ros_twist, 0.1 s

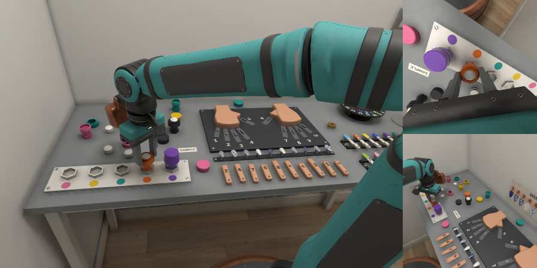R 291 404 60, 0 0 -100, -82 57 0, 41. Camera -226 234 527, 81 3 -59, 8 -100 5

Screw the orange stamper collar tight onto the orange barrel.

twist: {linear: {x: 0.002, y: -0.003, z: -0.002}, angular: {x: 0.00, y: 0.00, z: -2.01}}
gripper: {position: 0.031}
